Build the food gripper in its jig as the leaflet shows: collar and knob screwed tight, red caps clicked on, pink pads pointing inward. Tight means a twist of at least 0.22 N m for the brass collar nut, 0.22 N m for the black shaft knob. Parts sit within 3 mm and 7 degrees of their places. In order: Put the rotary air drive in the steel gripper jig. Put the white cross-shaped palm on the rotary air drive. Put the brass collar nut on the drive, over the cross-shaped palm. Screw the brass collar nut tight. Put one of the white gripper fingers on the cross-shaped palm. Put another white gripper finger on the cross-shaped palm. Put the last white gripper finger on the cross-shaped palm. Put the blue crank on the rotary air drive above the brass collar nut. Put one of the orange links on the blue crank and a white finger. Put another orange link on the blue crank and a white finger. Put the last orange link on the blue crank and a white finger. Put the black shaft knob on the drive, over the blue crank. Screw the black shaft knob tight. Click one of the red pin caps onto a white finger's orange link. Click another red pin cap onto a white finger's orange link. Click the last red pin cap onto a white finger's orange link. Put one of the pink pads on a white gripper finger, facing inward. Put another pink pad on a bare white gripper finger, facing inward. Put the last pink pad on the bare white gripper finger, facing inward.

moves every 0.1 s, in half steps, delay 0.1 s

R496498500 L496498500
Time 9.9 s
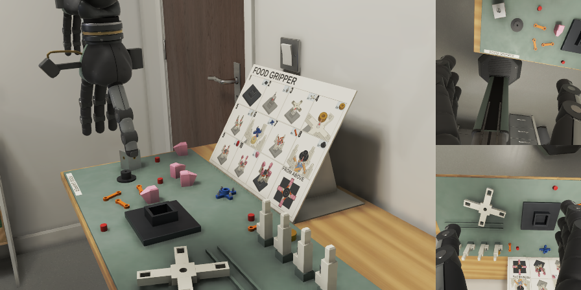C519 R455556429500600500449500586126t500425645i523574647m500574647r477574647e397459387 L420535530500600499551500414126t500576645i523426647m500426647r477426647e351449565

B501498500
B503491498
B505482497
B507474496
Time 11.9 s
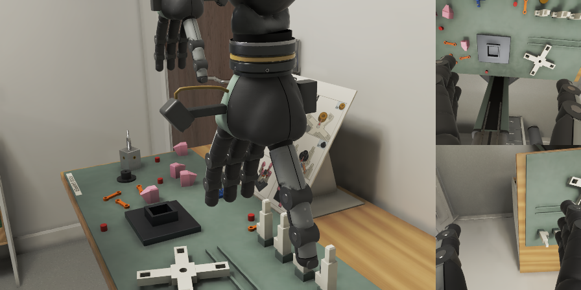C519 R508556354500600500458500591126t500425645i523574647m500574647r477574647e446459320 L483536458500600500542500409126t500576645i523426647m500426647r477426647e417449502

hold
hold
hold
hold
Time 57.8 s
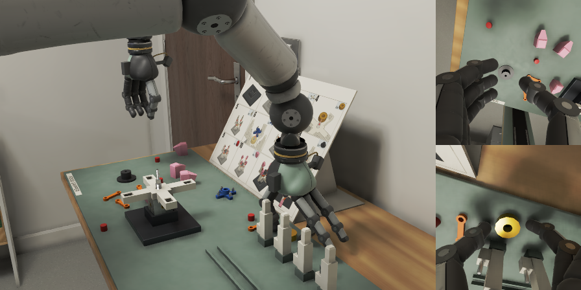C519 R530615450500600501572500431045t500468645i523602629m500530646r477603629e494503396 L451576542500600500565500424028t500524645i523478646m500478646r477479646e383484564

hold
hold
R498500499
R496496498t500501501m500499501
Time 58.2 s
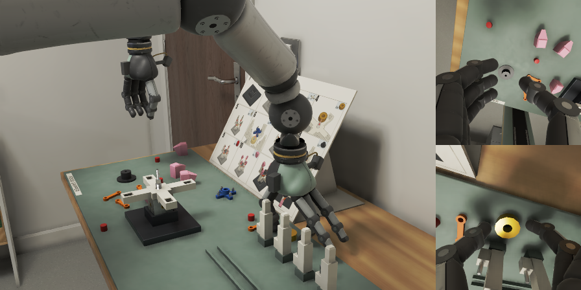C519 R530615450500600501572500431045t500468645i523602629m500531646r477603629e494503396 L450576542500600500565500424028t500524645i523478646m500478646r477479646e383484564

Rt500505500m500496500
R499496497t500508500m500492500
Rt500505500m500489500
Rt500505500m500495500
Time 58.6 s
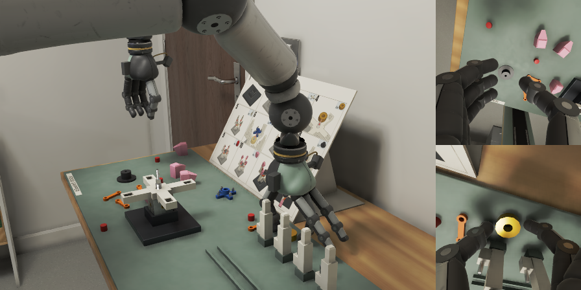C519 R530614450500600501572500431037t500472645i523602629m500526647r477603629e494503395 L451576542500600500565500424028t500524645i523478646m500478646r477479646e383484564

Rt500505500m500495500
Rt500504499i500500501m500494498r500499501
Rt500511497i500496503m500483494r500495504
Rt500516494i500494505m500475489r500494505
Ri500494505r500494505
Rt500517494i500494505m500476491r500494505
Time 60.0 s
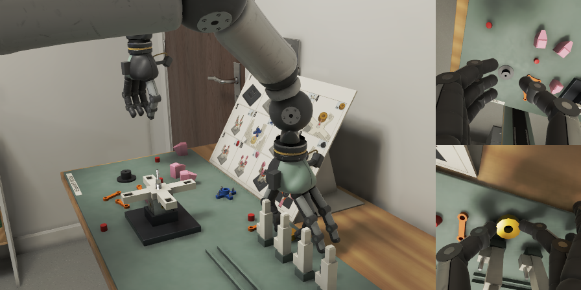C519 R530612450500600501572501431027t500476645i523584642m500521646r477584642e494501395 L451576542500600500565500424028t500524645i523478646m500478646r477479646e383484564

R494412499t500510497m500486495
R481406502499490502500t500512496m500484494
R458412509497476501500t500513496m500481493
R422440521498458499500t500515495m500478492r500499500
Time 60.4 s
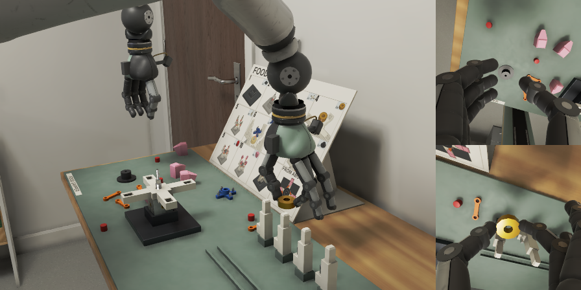C519 R528594450500600501574501433027t500476645i523578645m500521646r477579645e493490391 L451576542500600500565500424028t500524645i523478646m500478646r477479646e383484564

R391470530500440500500t500516494m500476490
R376482532499432502500t500518494m500474489
R376482534499432502500e480462528
R376484534500432500500t500515495
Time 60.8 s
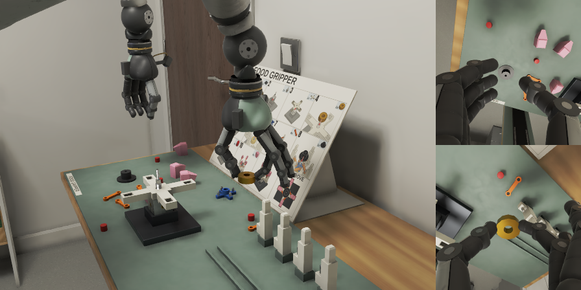C519 R507585457500600500595500468017t500479644i523577645m500514644r477578645e490480391 L450576542500600500565500424028t500524645i523478646m500478646r477479646e383484564

R378484533500432500500t500491504i500521488m500518508r500520488
R381484532499434502500i500520488
R386488530499436502500i500518489m500517507r500518489
R409494524501450503500i500511491r500510493
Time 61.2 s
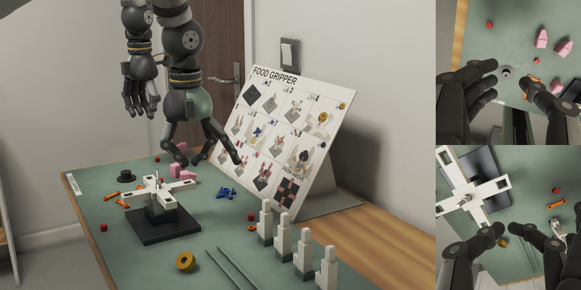C519 R480582465501600500598499519010t500484643i523591638m500512644r477591638e484472400 L450576542500600500565500424028t500524645i523478646m500478646r477479646e383484564

R440502514501468503500r500507494
R471504504500484500500
R490504498r500502498
hold
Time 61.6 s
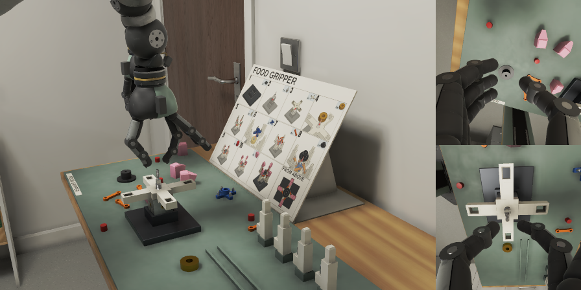C519 R466581469500600500589500546023t500479645i523602630m500519647r477601630e481471407 L450576542500600500565500424028t500524645i523478646m500478646r477479646e383484563

R499500497
hold
hold
hold
hold
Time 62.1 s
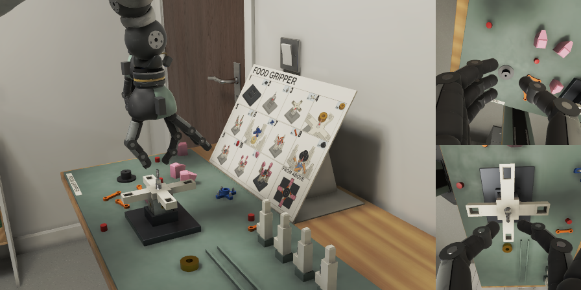C519 R466582469500600500589500546023t500479645i523602629m500519647r477602629e481471407 L450576542500600500565500424028t500524645i523478646m500478646r477479646e383484563

R502486490502508501500
R508478479501520503500t500498500m500502500
R515494458501542503500t500495500m500505500
R522518440500562500500t500491500m500508500
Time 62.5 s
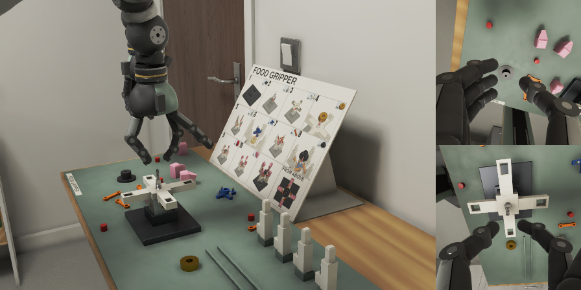C519 R467579466499600501594501535024t500478645i523602629m500520647r477602629e482470404 L450576542500600500565500424028t500524645i523478646m500478646r477479646e383484563

R525530432500572500500t500490500m500510500
R527530433500574500500
R526530430500576500500e521526441
R525530432500574500500
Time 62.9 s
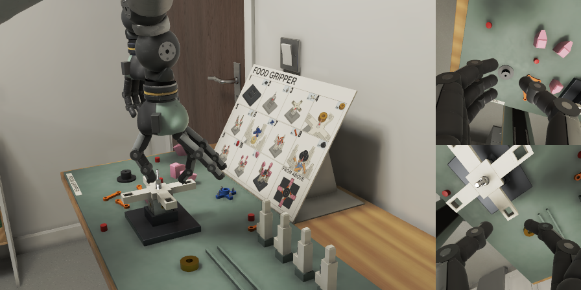C519 R473586452499600501598501481043t500469645i523602629m500530647r477602629e488476391 L451576542500600500565500424028t500524645i523478646m500478646r477479646e383484563

R525532432500576500500
R526538430497576501500
R525552432500574500500
R523564438500568500500
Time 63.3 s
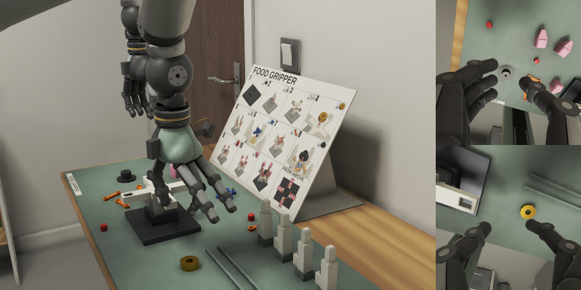C519 R479594438499600501572501431045t500468645i523602629m500531647r477602629e492483377 L450576542500600500565500424028t500524645i523478646m500478646r477479646e383484564

R517560450500554500500
R510542469500534500500
R502522486500516500500
R500506496
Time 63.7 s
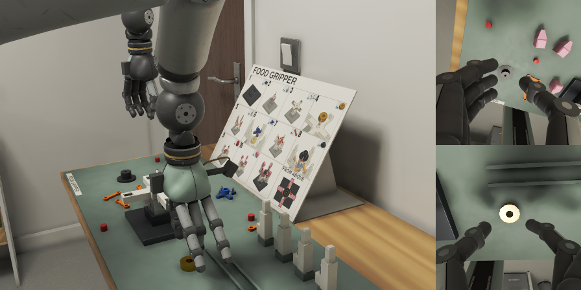C519 R482606428499600501543501410045t500468645i523602629m500531647r477602629e494493368 L451576542500600500565500424028t500524645i523478646m500478646r477479646e383484564

hold
hold
R501516498499500497500
R504534500
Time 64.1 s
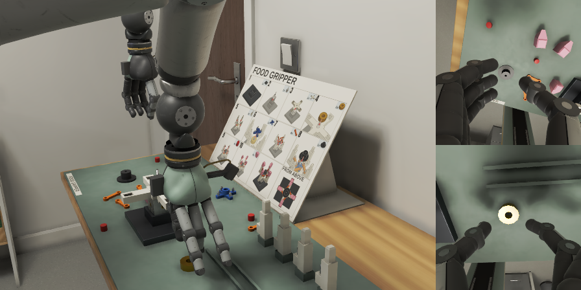C519 R482606428499600501543501410045t500468645i523602629m500531647r477602629e494493367 L451576542500600500565500424028t500524645i523478646m500478646r477479646e383484564

R502536501
R500528500e505534504
R500514500e503528499
R499504497
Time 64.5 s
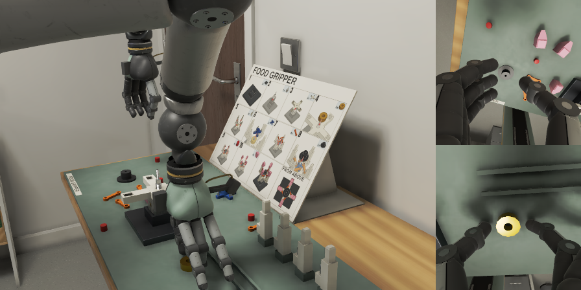C519 R483614428500600500543500410045t500468645i523602629m500531647r477602629e495499369 L451576542500600500565500424028t500524645i523478646m500478646r477479646e383484563

hold
Rt500502500m500498500
R498500499500502500500t500505500m500495500
Rt500509500m500491500
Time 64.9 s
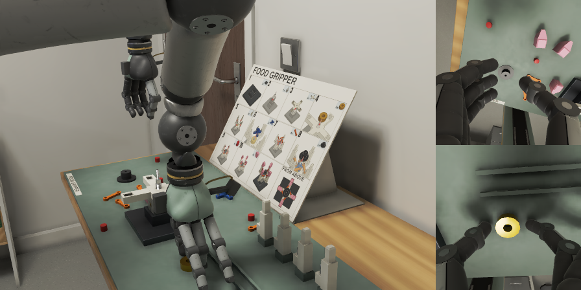C519 R483614428500600500543500410044t500468645i523602629m500530647r477602629e495500369 L451576542500600500565500424028t500524645i523478646m500478646r477479646e383484563

Rt500505500m500495500
Rt500505500m500495500
Rt500501500m500498500
Rt500507498i500498502m500490497r500498502
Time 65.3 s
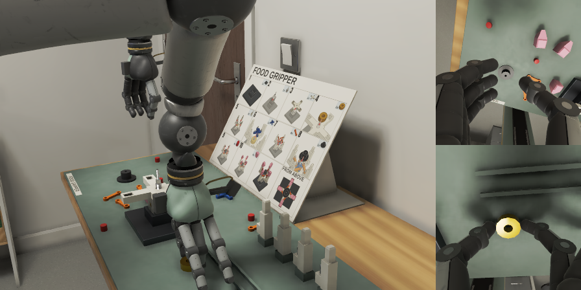C519 R483614428500600500542500409032t500474645i523602629m500524647r477602629e495500369 L451576542500600500565500424028t500524645i523478646m500478646r477479646e383484563

Rt500514495i500496503m500479492r500494505
Rt500514495i500494505
Rt500511497i500494505m500486496r500494505
Ri500494505m500486495r500494505
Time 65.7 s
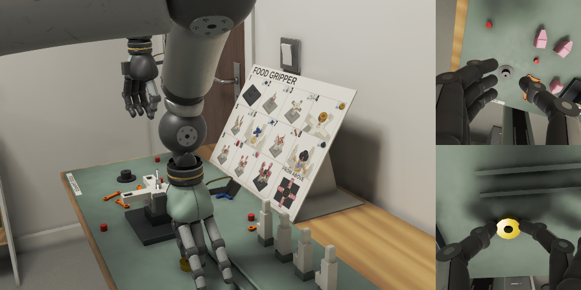C519 R483614428500600500542500409027t500476644i523598632m500521646r477598633e495500369 L451576542500600500565500424028t500524645i523478646m500478646r477479646e383484563

Rt500510497i500494505m500486495r500493505
Rt500508498i500493504m500491497r500493505
R497498496t500503500i500494504m500499501
Rt500497502i500499500m500506503r500501499
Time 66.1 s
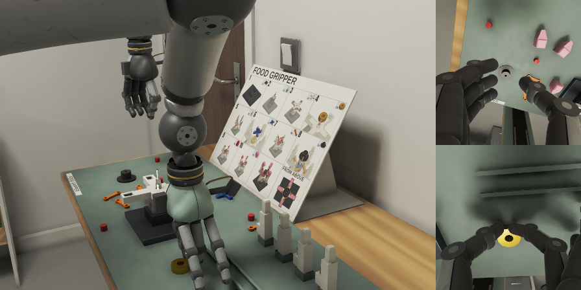C519 R483614428500600500542500409003t500486642i523591638m500507641r477590639e495500369 L451576542500600500565500424028t500524645i523478646m500478646r477479646e383484563

R498498499500498500500t500487503i500508495m500516505r500508494
R498498499t500482503i500513491m500522504r500511492
R496498498t500483502i500511491m500519503r500511491
R492498494500496500500t500489501m500512501
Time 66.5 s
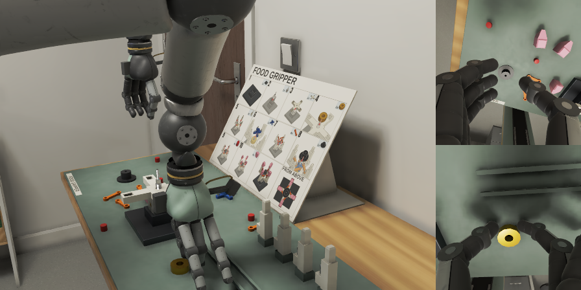C519 R483614428500600500543500410030t500475645i523598633m500523646r477598633e495500369 L451576542500600500565500424028t500524645i523478646m500478646r477479646e383484563

R485496491500490500500
R483496490500488500500r500504496
R484498492501490498500i500501500r500504496
R489500495501494498500i500500501r500504496
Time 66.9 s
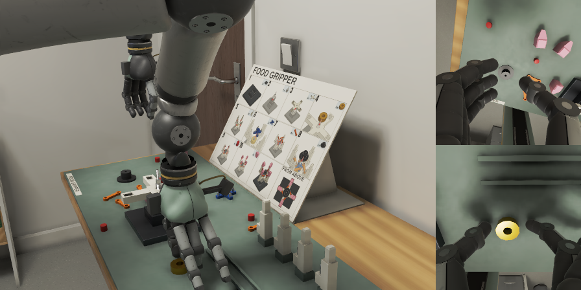C519 R480613427500600500549500413046t500468645i523602629m500531647r477599632e495500368 L451576542500600500565500424028t500524645i523478646m500478646r477479646e383484563

R495502497i500500501
hold
R499500497
Ri500501499r500504496
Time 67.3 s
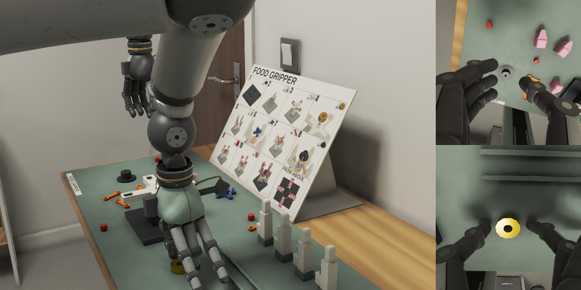C519 R479614427500600500551500414046t500467645i523602630m500531647r477599633e495500368 L451576542500600500565500424028t500524645i523478646m500478646r477479646e383484563

hold
hold
R496500498499500502500r500504496
R495502497
hold
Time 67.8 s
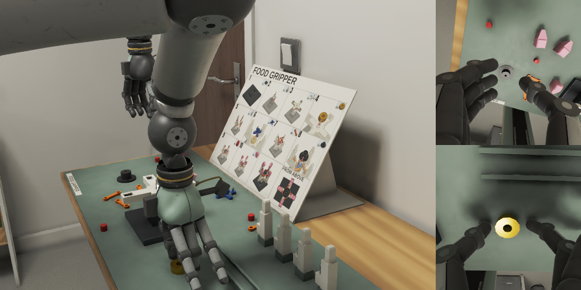C519 R479614426500600500551500414046t500467645i523602630m500531647r477598633e495500368 L451576542500600500565500424028t500524645i523478646m500478646r477479646e383484563

hold
Rt500502500i500501499m500498500
Rt500506500m500494500
Rt500509500m500491500
Rt500506500m500495500
Rt500506500m500494500
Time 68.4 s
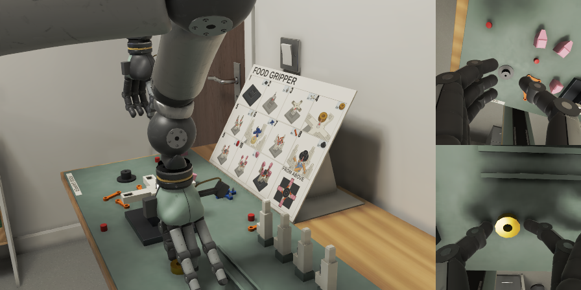C519 R479614426500600500551500414038t500471645i523601631m500527647r477598633e495501368 L451576542500600500565500424028t500524645i523478646m500478646r477479646e383484563

Rt500502499m500497499
Rt500506498i500500499m500491497r500503497
Rt500510497i500497502m500485495r500499500
Rt500513495i500494505m500482493r500497503
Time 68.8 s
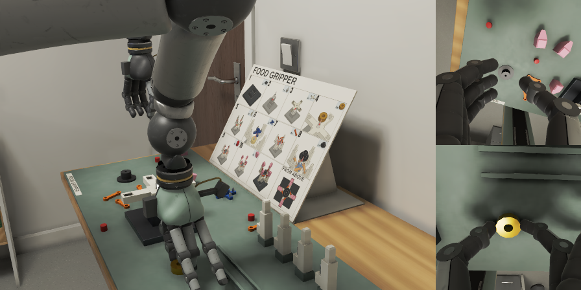C519 R479614426500600500551500414029t500475645i523600631m500522646r477598633e495501368 L451576542500600500565500424028t500524645i523478646m500478646r477479646e383484563

Rt500512496i500494505m500483494r500495503
Rt500513496i500495503m500482494r500496503
Ri500496503r500496503
Rr500493504
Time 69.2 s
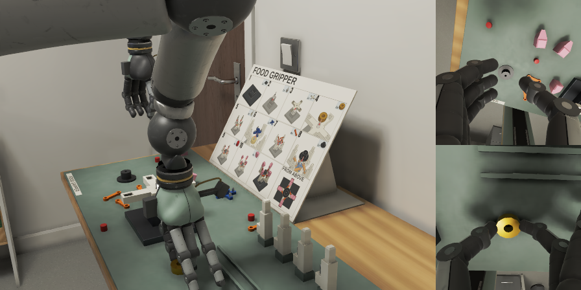C519 R479614426500600500551500414026t500477644i523592638m500521646r477592638e495501368 L451576542500600500565500424028t500524645i523478646m500478646r477479646e383484563

R498494499i500495503r500496502
R498476499i500498501m500481493
R496454503501494498500r500496502
R490436526501470498500i500498501r500494503
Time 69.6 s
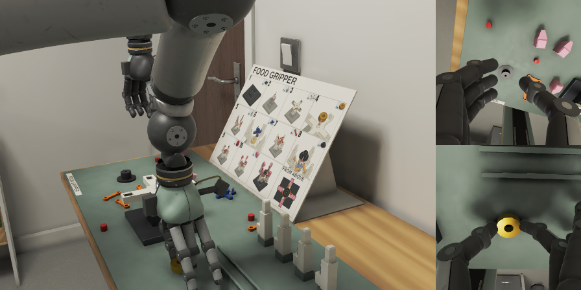C519 R479612426499600500551500414026t500477644i523587641m500521646r477587641e495499367 L451576542500600500565500424028t500524645i523478646m500478646r477479646e383484563

R482422551500446500500i500496502
R477418567498432499500r500495502
R476422570498426499500i500496502r500496502e486438568
R475434572500424500500i500496502r500496502e483446569
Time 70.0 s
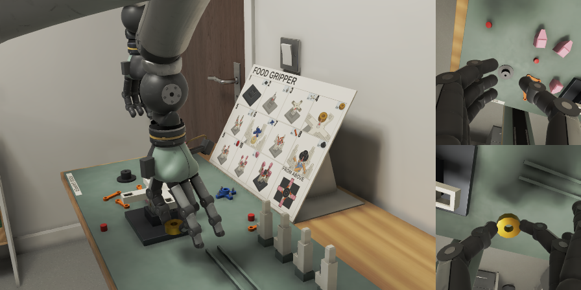C519 R476597436500600500577500436026t500477644i523585642m500521646r477581644e493489375 L451576542500600500565500424028t500524645i523478646m500478646r477479646e383484563

R475446572499424502500e481458568
R477456569499426502500e479466568
R478460569500426500500i500497501e476466566
R478468571500426500500
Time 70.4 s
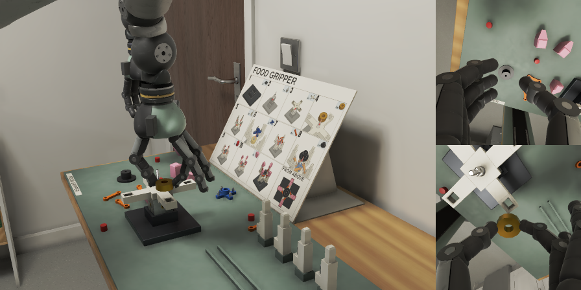C519 R471584452500600500599500489026t500477644i523581644m500521646r477578645e489478390 L450576542500600500565500424028t500524645i523478646m500478646r477479646e383484563

R476480564500430500500
R481496549502446501500
R487508532502464501500
R494510513502482501500
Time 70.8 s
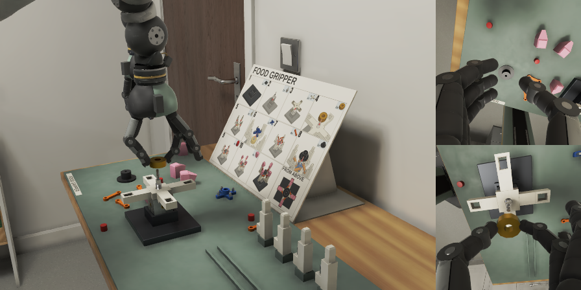C519 R466580467500600500592500539026t500477644i523579645m500521646r477577645e484474403 L450576542500600500565500424028t500524645i523478646m500478646r477479646e383484563

R499504502
hold
hold
R497500496
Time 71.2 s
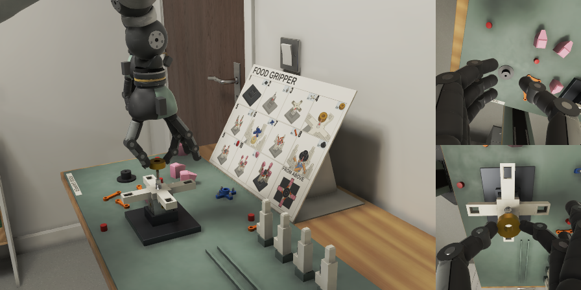C519 R466582469500600500589500546026t500477644i523579645m500521646r477577645e483475405 L451576542500600500565500424028t500524645i523478646m500478646r477479646e383484563

hold
hold
hold
R499508497499500497500
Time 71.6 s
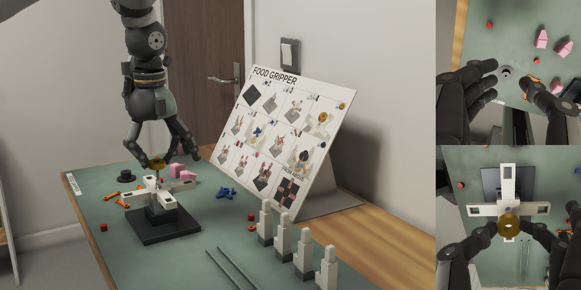C519 R466582469500600500589500546026t500477644i523579645m500521646r477577645e483475405 L451576542500600500565500424028t500524645i523478646m500478646r477479646e383484563

R498518499497500496500
R498522499497500496500
R498522499
R499514497
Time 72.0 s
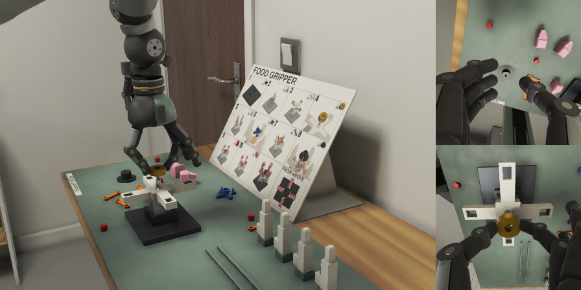C519 R466586469502600499589499546026t500477644i523579645m500521646r477577645e483476408 L450576542500600500565500424028t500524645i523478646m500478646r477479646e383484563

R499504497
R499500497
hold
hold
R499502497
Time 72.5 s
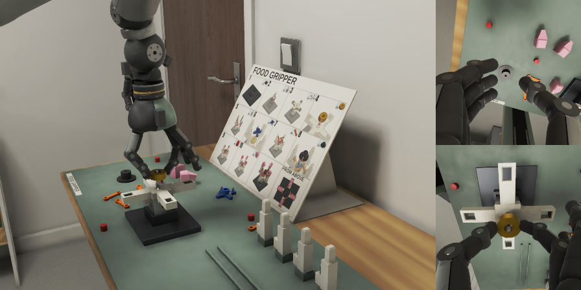C519 R466588469502600499589499546026t500477644i523579645m500521646r477577645e483478409 L451576542500600500565500424028t500524645i523478646m500478646r477479646e383484563

R497506496500498500500
R497510496
R499514497
R499512497
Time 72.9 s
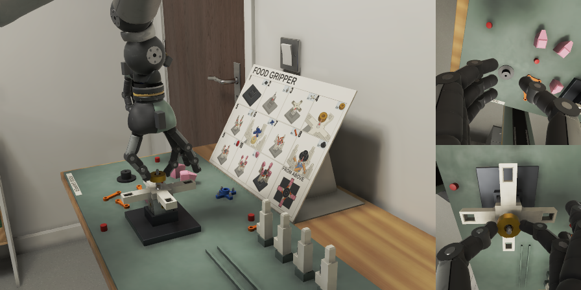C519 R466589469502600499588499547026t500477644i523579645m500521646r477577645e483479409 L451576542500600500565500424028t500524645i523478646m500478646r477479646e383484563

R499508497
R499504497
hold
hold
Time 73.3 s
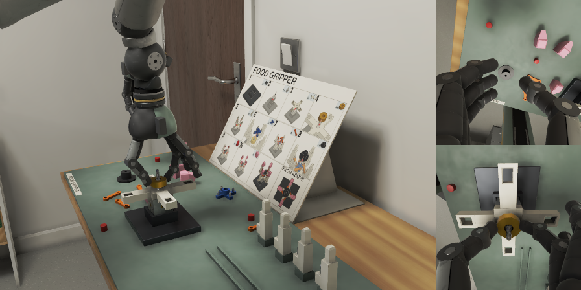C519 R466592469502600498589499546026t500477644i523579645m500521646r477577645e484480410 L451576542500600500565500424028t500524645i523478646m500478646r477479646e383484563

R499498497500524500500t500514496i500499500m500478492
R498498499500552500500t500515495m500476490
R498498499500580500500m500475490
R499498497502600501500m500476490
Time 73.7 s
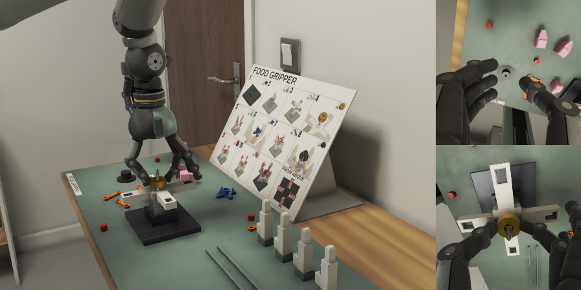C519 R466592469501600498596499529026t500477645i523578645m500521646r477577645e484482410 L451576542500600500565500424028t500524645i523478646m500478646r477479646e383484563

R499498497502612501500
R499498497499612502500m500477491
R499498497499612502500
R499498497500612500500e508522493
